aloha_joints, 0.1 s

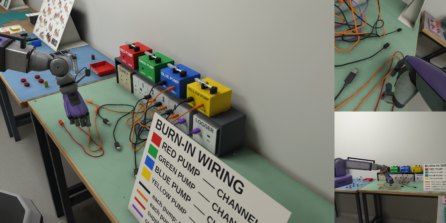R joints 11 76 54 -17 -61 69, 614 -135 852, 3 30 -95, 32 -91 -28, 7, tips 18 29 104, 18 66 105, 6 36 87, -9 31 78, -18 32 70. Torso joints 704. Base. Camera 730 -1240 1530, 15 85 -51, 98 -18 -1
[0.193, 1.322, 0.054, -0.300, -1.061, 1.212, 0.07, 0.018, 0.029, 0.104, 0.018, 0.066, 0.105, 0.006, 0.036, 0.087, -0.009, 0.031, 0.078, -0.018, 0.032, 0.070, 0.704, 0.000, 0.000, 0.000]

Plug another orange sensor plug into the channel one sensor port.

[0.206, 1.308, 0.047, -0.203, -0.955, 1.020, 0.07, 0.018, 0.029, 0.104, 0.018, 0.066, 0.105, 0.006, 0.037, 0.087, -0.009, 0.031, 0.077, -0.018, 0.033, 0.071, 0.704, 0.000, 0.000, 0.000]
